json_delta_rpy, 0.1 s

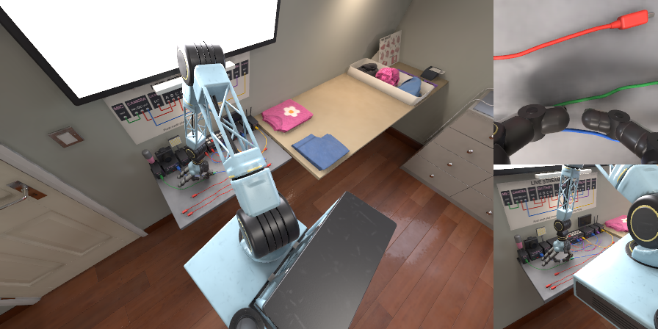R 610 -73 22, 6 11 -99, 49 86 12, 12, tips 0 -19 158, 30 125 157, 0 16 160, -30 125 157. Base. Camera -9 150 994, 41 -42 -81, -72 -69 0

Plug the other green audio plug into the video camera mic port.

{"arm": {"position": {"x": 0.1, "y": -0.5, "z": -2.2}, "rotation": {"roll": -0.3, "pitch": 0.4, "yaw": -0.4}}}
